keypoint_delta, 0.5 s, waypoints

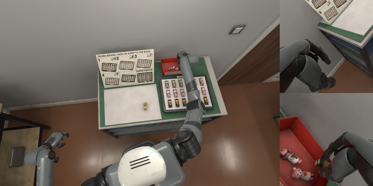R 327 1107 707, 13 98 11, -36 -5 93, 6, tips 17 30 123, 25 60 125, 6 45 63, -14 43 57. L -488 1028 73, 1 100 0, -20 0 -98, 19, tips 17 -22 124, 26 -71 125, 6 -43 75, -13 -41 67. Base. Camera 2093, -1 93 36, 100 1 0

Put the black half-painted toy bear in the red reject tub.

R499548500500500506504500494t501505498i500494498m500500500r500500500 L500500501t500500499i500500500m500500500r500500499 B500500500
